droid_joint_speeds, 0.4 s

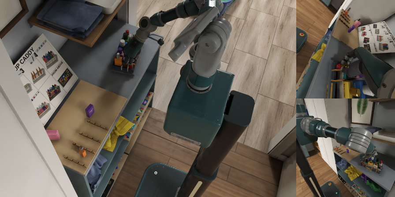R joints 68 80 -107 89 139 -38 -104, 423 -376 79, 14 -3 -99, 30 96 2, 6, tips 15 35 124, 24 56 125, 6 57 125, -10 43 56, -22 42 51. Torso joints 867. Base. Camera 42 571 1321, 15 -52 -84, -93 -36 6

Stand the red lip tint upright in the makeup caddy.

[0.01, 0.01, 0.00, 0.01, -0.02, -0.01, 0.02, 0.89, 0.002, -0.038, 0.010, 0.002, 0.012, 0.002, 0.003, 0.025, 0.010, 0.000, 0.000, 0.000, 0.000, 0.000, 0.000, 0.000, 0.000, 0.000, 0.000]
